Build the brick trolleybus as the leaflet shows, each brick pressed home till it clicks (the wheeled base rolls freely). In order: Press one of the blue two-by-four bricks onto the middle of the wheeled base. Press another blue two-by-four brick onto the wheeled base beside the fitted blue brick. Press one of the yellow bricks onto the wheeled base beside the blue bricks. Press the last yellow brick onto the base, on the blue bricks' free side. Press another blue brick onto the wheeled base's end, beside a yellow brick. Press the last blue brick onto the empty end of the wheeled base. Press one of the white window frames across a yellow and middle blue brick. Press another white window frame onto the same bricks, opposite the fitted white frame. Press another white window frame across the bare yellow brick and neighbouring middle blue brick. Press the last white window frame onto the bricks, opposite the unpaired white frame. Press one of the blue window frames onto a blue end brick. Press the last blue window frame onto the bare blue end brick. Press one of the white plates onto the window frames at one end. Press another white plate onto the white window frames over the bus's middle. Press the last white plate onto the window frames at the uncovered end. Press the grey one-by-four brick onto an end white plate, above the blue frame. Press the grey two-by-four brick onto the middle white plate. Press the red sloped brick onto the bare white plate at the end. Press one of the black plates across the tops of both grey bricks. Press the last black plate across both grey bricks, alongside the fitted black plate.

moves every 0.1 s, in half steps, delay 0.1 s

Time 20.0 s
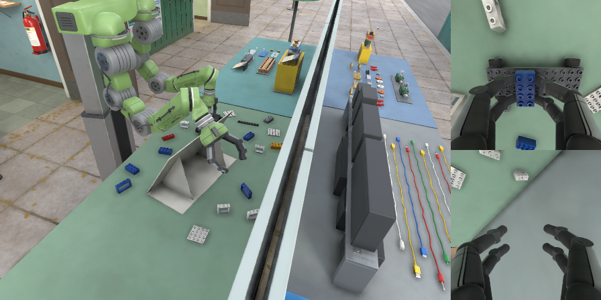C538 R511651425560567456578466553060t518462646i518538647m482538647r482462647e425655490 L483704584498600498537502593024t519518645i518478646m482480646r482520645e414665606

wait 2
L498500502
hold
L498500502
hold
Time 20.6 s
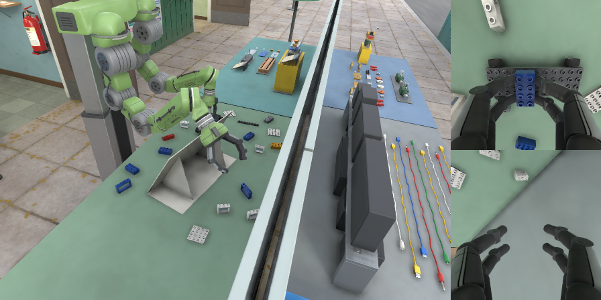C538 R511651425560567456578466553060t518462646i518538647m482538647r482462647e425655490 L483705584498600498537502593024t519518645i518478646m482480646r482520645e414665606

hold
L498504502
L498510502
L498510500498502498500
L498506500
L496506503500500500500
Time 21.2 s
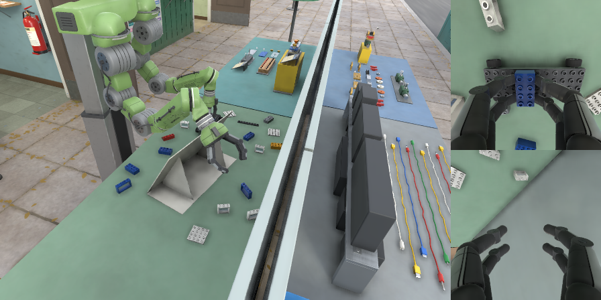C538 R511651425560567456578466553060t518462646i518538647m482538647r482462647e425655490 L483706584498600498537503593024t519518645i518478646m482480646r482520645e413667607

L498506502
L496504501
hold
L498504502
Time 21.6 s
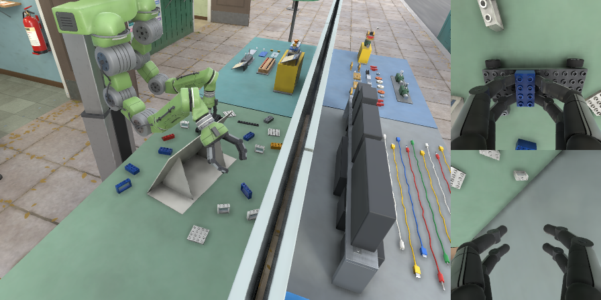C538 R511651425560567456578466553060t518462646i518538647m482538647r482462647e425655490 L483707584498600497537503593024t519518645i518478646m482480646r482520645e413667607

L502506502
L500510502
L496516503
L496520501
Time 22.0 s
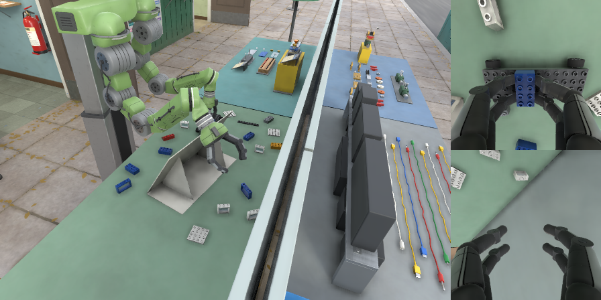C538 R511651425560567456578465553060t518462646i518538647m482538647r482462647e425655490 L483707584499600497537503593024t519518645i518478646m482480646r482520645e413668607

L496526501
L496528503500500500500
L496528503500500498500
L496530503501500504500
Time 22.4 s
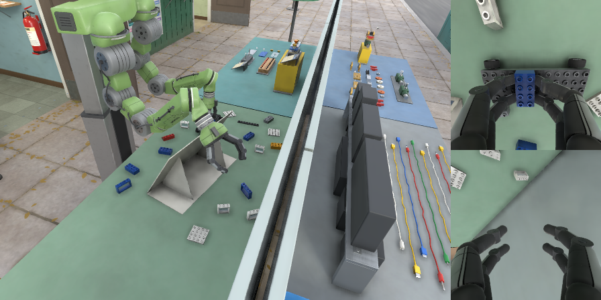C538 R511651425560567456578465553060t518462646i518538647m482538647r482462647e425655490 L483708584500600498537502593024t519518645i518478645m482479646r482520645e413668607

L496530503501500508500
hold
L496526503498500500500
L496516503
